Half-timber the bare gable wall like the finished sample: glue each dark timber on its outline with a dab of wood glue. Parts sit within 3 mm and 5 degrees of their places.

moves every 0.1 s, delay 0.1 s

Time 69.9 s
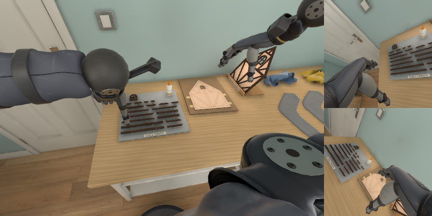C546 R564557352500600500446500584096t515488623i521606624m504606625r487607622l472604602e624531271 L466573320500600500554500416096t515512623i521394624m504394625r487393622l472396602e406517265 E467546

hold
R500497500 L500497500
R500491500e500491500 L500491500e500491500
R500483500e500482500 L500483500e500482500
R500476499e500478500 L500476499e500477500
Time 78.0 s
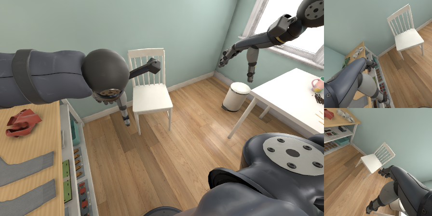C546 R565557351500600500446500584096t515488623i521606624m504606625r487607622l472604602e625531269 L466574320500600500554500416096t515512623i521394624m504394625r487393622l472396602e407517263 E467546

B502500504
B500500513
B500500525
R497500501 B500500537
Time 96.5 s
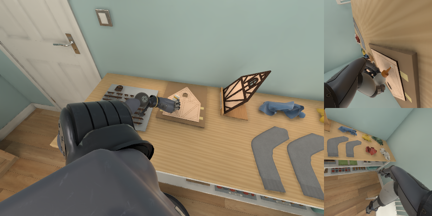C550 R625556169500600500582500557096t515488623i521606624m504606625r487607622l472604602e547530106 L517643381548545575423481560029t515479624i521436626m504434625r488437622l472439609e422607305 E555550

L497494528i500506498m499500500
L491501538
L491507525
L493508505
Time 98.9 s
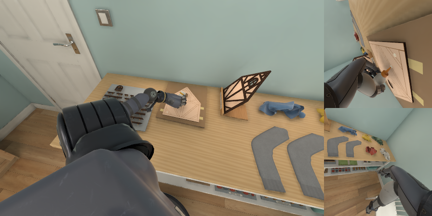C550 R625556169500600500582500557096t515488623i521606624m504606625r487607622l472604602e547530106 L527644390548545575423481561029t515479624i521436626m503434625r488437622l472439609e431609314 E555550

L504493509500500500500
L507488519t498491499m501501500
L509489531
L509494539
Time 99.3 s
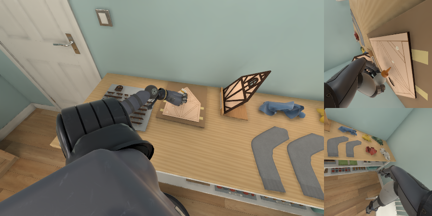C550 R625556169500600500582500557096t515488623i521606624m504606625r487607622l472604602e547530106 L529640396548545575423481561029t515479625i521436626m504434626r488437622l472439609e435607321 E555550

L508501543
L507507540
L502509522
L497508503
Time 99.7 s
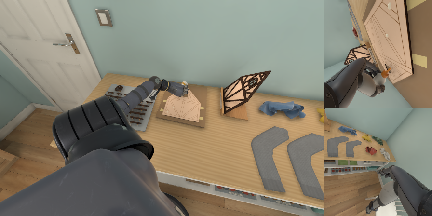C550 R625556169500600500582500557096t515488623i521606624m504606625r487607622l472604602e547530105 L532642412548545575423481561029t515479625i521436626m504434626r488437622l472439609e446607329 E555550

L495505496
hold
hold
L502499501
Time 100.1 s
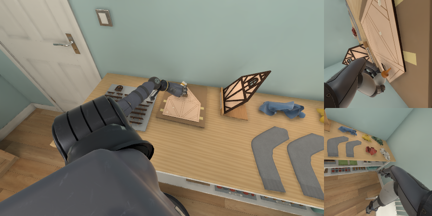C550 R625556169500600500582500557096t515488623i521606624m504606625r487607622l472604602e547530106 L531643412548545575423481561029t515479625i521436626m504434626r488437622l472439609e446607328 E555550

L505494506
L508489514t500490498
L513493528
L516501537
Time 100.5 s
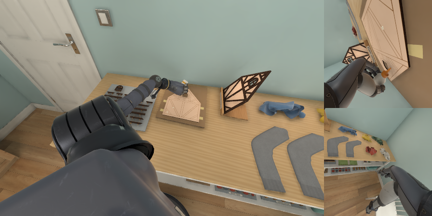C550 R625556169500600500582500557096t515488623i521606624m504606625r487607622l472604602e547530106 L535641419548545575423480561029t515479625i521436626m504434626r488437622l472439609e452605333 E555550

L510507524
L500509505
L496505496
L497500497
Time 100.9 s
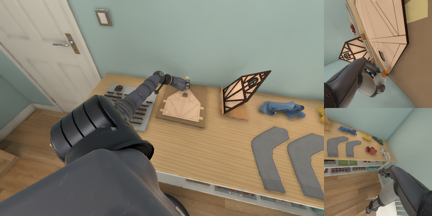C550 R625556169500600500582500557096t515488623i521606624m504606625r487607622l472604602e547530105 L536644424548545575423481561029t515479625i521436626m504434626r488437622l472439609e458604336 E555550

hold
L501500500
L504494501
L506489499
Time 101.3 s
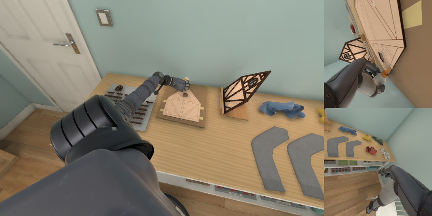C550 R625556169500600500582500557096t515488623i521606624m504606625r487607622l472604602e547530106 L537643424548545575423481561029t515479625i521436626m504434626r488437622l472439609e459604336 E555550

L508492488
L508501477
L503507480
L497508490
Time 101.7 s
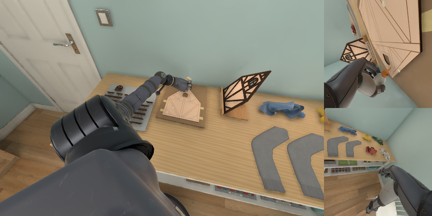C550 R625556169500600500582500557096t515488623i521606624m504606625r487607622l472604602e547530106 L540642418548545575423480561029t515479625i521436626m504434626r488437622l472439609e455606333 E555550

L496505497
hold
L500500499
L501499499
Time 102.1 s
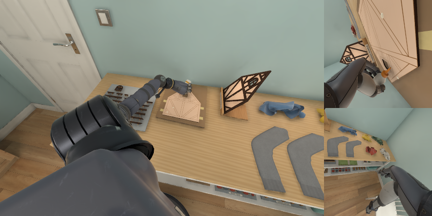C550 R625556169500600500582500557096t515488623i521606624m504606625r487607622l472604602e547530106 L539644417548545575423481561029t515479625i521436626m504434626r488437622l472439609e454607332 E555550

L505493501
L510489501
L518494493
L523501485
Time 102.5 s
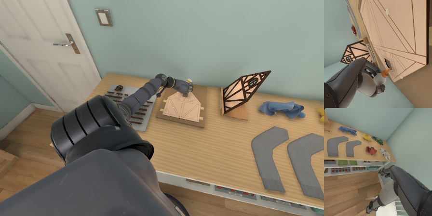C550 R625556169500600500582500557096t515488623i521606624m504606625r487607622l472604602e547530106 L543641416548545575423481561029t515479625i521436626m504434626r488437622l472439609e456606333 E555550

L515506485
L502508491
L496506496
hold
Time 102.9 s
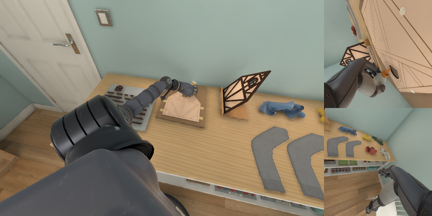C550 R625556169500600500582500557096t515488623i521606624m504606625r487607622l472604602e547530106 L546644411548545575423480561029t515479625i521436626m504434626r488437622l472439609e456608331 E555550

hold
L501499500
L503493501
L504488501
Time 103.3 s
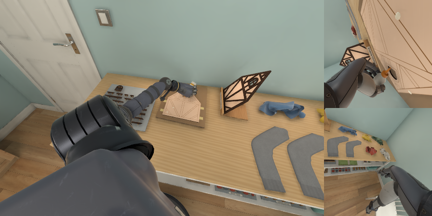C550 R625556169500600500582500557096t515488623i521606624m504606625r487607622l472604602e547530106 L546643411548545575423481561029t515479625i521436626m504434626r488437622l472439609e456608331 E555550

L501493496
L498501490
L497503491t501490499
hold
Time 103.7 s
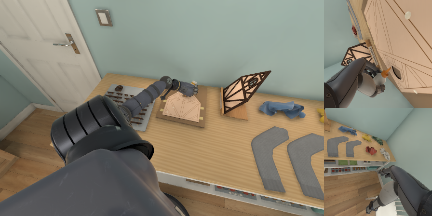C550 R625556169500600500582500557096t515488623i521606624m504606625r487607622l472604602e547530106 L547641409548545575423480561029t515479625i521436626m504434626r488437622l472439609e454608330 E555550

hold
hold
L498506497
L496510494
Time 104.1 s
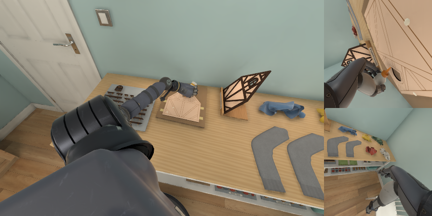C550 R625556169500600500582500557096t515488623i521606624m504606625r487607622l472604602e547530106 L546642409548545575423481561029t516479625i521436626m504434626r488437622l472439609e454609330 E555550

L496507495
hold
hold
L501499501
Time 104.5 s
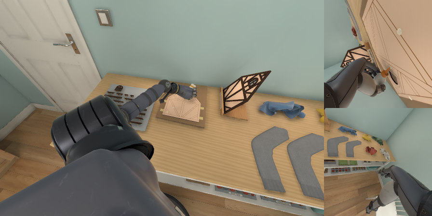C550 R625556169500600500582500557096t515488623i521606624m504606625r487607622l472604602e547530106 L545644407548545575423481561029t516479625i521436626m504434626r488437622l472439609e453609328 E555550

L503493502
L503489501
L501493494t499490498r500502499
L497501487
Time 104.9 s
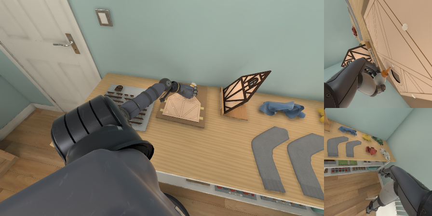C550 R625556169500600500582500557096t515488623i521606624m504606625r487607622l472604602e547530106 L546641407548545575423481561029t516479625i521436626m504434626r488437622l472439609e452609329 E555550

L495507488
L494508492
L496506496
L499502499
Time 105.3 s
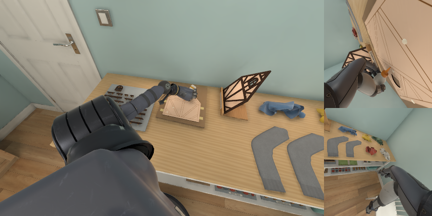C550 R625556169500600500582500557096t515488623i521606624m504606625r487607622l472604602e547530106 L544644403548545575423481561029t516479625i521436626m504434626r488437622l472439609e449610326 E555550

hold
L500499500
L501493498
L501488494
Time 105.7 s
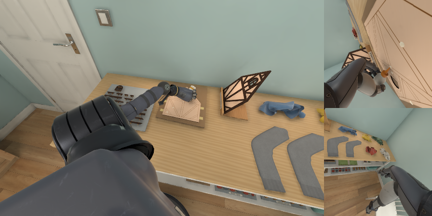C550 R625556169500600500582500557096t515488623i521606624m504606625r487607622l472604602e547530106 L544643402548545575423481561029t516479625i521436626m504434626r488437622l472439609e449610326 E555550

L498489483
L494494472
L491501467
L491507469
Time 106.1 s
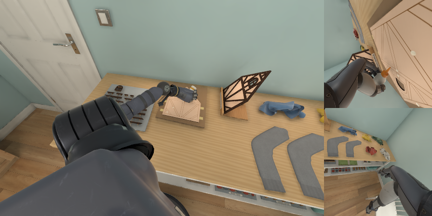C550 R625556169500600500582500557096t515488623i521606624m504606625r487607622l472604602e547530106 L543640394548545575423480561029t516479625i521436626m504434626r488437622l472439609e441610322 E555550

L493509479
L494509489
L497506496
hold
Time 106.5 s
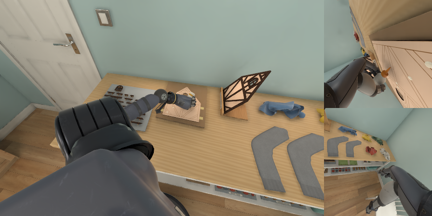C550 R625556169500600500582500557096t515488623i521606624m504606625r487607622l472604602e547530106 L540644386548545575423480561029t516479625i521436626m504434626r488437622l472439609e437611317 E555550

L500500500
L501499500
L506493502
L514489502
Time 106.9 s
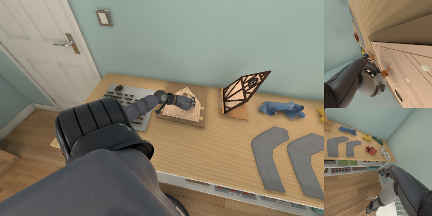C550 R625556169500600500582500557096t515488623i521606624m504606625r487607622l472604602e547530106 L540644386548545575423481561029t516479625i521436626m504434626r488437622l472439609e438611318 E555550

L529493497
L539501491t498490498r500501499
L526507489
L505508492
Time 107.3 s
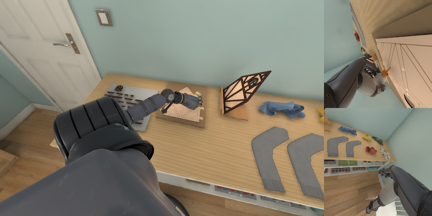C550 R625556169500600500582500557096t515488623i521606624m504606625r487607622l472604602e547530106 L553642384548545575423481561029t515478625i521436626m504434626r488437621l472439609e447614319 E555550

L496505496
L497501499
hold
L501499500
